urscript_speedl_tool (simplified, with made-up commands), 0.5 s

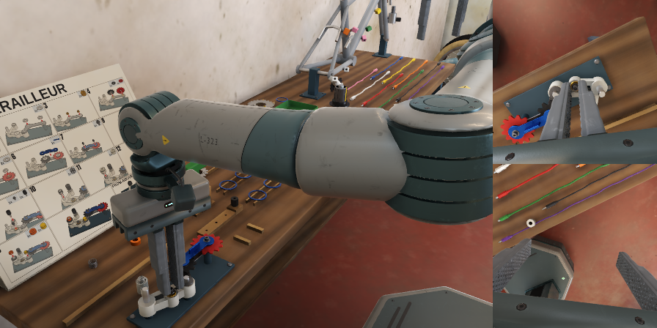R 606 314 1490, 0 100 0, 93 0 37, 128. L -115 484 543, 0 100 0, -79 0 -61, 12. Base. Camera 1323, 0 46 89, 100 0 0

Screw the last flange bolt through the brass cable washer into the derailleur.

right: speedl(in_tool([0.000, 0.000, 0.000, 0.00, 0.00, 0.00]), a=5)
right: rq_move(0)
left: speedl(in_tool([0.000, -0.001, 0.004, -0.01, -0.01, -0.01]), a=5)
left: rq_move(255)
set_base([0.000, 0.000, 0.000])
